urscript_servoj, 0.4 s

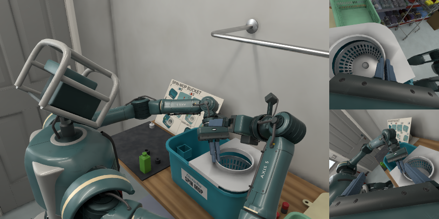R joints 82 52 -39 85 -49 91 -13, 461 -202 416, 3 89 -46, 89 -23 -39, 110. L joints 90 4 -75 58 -62 81 -60, 497 -120 227, -27 -61 -74, -91 41 0, 5. Torso joints 363. Base. Camera -22 -684 810, 43 78 -45, 87 -48 -2
servoj([1.4351, 0.9130, -0.6855, 1.4887, -0.8619, 1.5820, -0.2356]) # right
rq_move(0) # right
servoj([1.5660, 0.0673, -1.3170, 1.0059, -1.0749, 1.4071, -1.0501]) # left
rq_move(244) # left
set_torso([0.363])
set_base([0.000, 0.000, 0.0000])

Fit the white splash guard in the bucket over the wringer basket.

servoj([1.5363, 0.0802, -1.3271, 1.0254, -1.0883, 1.3844, -1.0633]) # left
rq_move(255) # left
